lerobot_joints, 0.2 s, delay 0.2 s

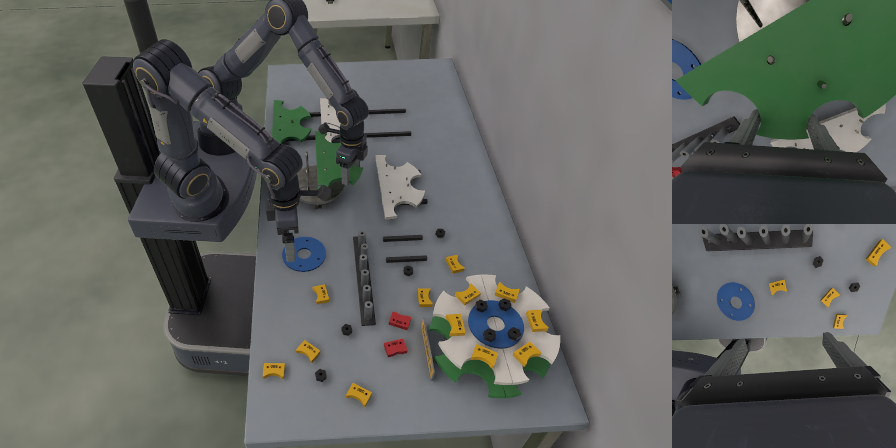R joints 128 -14 98 105 -4 64 -38, 362 -378 1094, 0 0 -100, 19 -98 0, 110. L joints -25 50 0 88 -22 53 18, 484 8 954, -1 0 -100, 38 93 0, 66. Torso joints 574. Base. Camera 550 -1182 2036, -6 67 -74, 100 8 -1
{"right_j1.pos": 127.7, "right_j2.pos": -14.0, "right_j3.pos": 98.2, "right_j4.pos": 104.5, "right_j5.pos": -3.9, "right_j6.pos": 63.9, "right_j7.pos": -37.5, "right_grip.pos": 100, "left_j1.pos": -25.4, "left_j2.pos": 50.3, "left_j3.pos": -0.4, "left_j4.pos": 87.7, "left_j5.pos": -22.3, "left_j6.pos": 53.3, "left_j7.pos": 18.1, "left_grip.pos": 60, "t1.pos": 574.1, "forward.pos": 0.0, "left.pos": 0.0, "turn_left.pos": 0.0}

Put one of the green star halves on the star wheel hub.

{"right_j1.pos": 127.7, "right_j2.pos": -14.0, "right_j3.pos": 98.2, "right_j4.pos": 104.5, "right_j5.pos": -3.9, "right_j6.pos": 63.9, "right_j7.pos": -37.5, "right_grip.pos": 100, "left_j1.pos": -25.4, "left_j2.pos": 50.9, "left_j3.pos": -0.6, "left_j4.pos": 87.9, "left_j5.pos": -22.6, "left_j6.pos": 52.8, "left_j7.pos": 18.2, "left_grip.pos": 50, "t1.pos": 574.1, "forward.pos": 0.0, "left.pos": 0.1, "turn_left.pos": 0.0}
